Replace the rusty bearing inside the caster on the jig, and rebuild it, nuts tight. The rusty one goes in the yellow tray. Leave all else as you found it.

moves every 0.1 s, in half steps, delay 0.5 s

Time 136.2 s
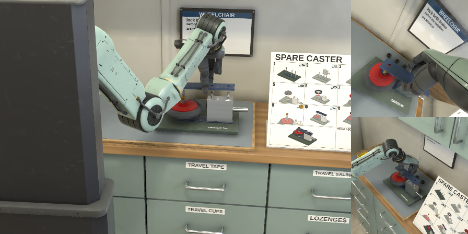C525 R524678694500600500512500599034t519529648i531582650m508582649r487552568e476658603

R500524500
R500522500
R500512500
hold
hold
hold
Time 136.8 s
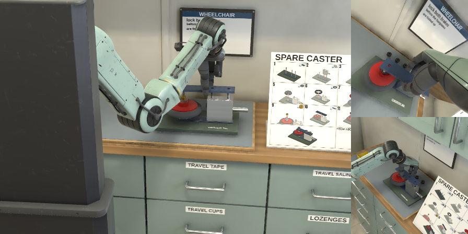C525 R524682694500600499513500599034t519529648i531582650m508582649r487552568e476659602

hold
R500502500
R498504501
R498508501
R500510500
R500512500
R500512500
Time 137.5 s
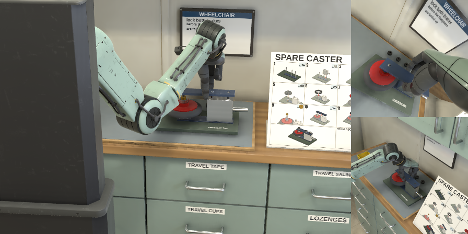C525 R525683694500600500513500599034t519529648i531582650m508582649r487552568e475659602

hold
hold
hold
hold
hold
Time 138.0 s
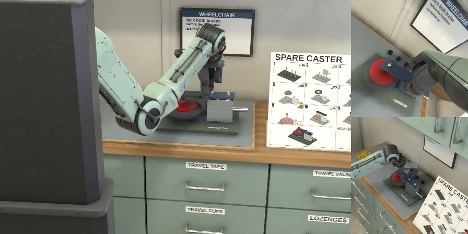C525 R524686694500600500513500599034t519529648i531582650m508582649r487552568e475660601

R499500498t501513498i499493499m500495499
Rt500499500i500499500m500499500
Ri500501500m500501500
R500502500
Rt500500499i500501500m500501500
Ri500501500m500501500
Rt500496500i500506500m500505500r500500501
Rt501493501i500507500m500507500r500498505
Ri500506500r500499506
